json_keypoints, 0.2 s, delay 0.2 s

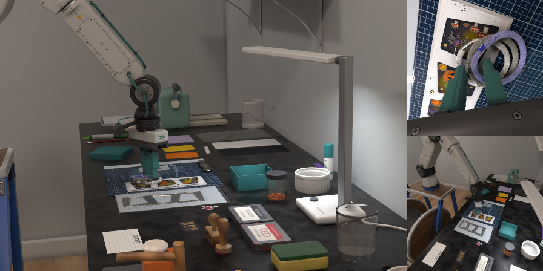R 115 -630 32, 0 -1 -100, 85 53 0, 21. Camera -1642 -454 519, 96 -18 -22, -19 -98 -3
{"arm": {"points": [115.4, -629.4, 151.9, 97.7, -640.9, 32.0, 132.6, -619.2, 31.8]}}

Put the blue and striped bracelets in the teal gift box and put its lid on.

{"arm": {"points": [115.5, -629.3, 152.0, 106.6, -635.3, 32.1, 123.7, -624.6, 32.0]}}
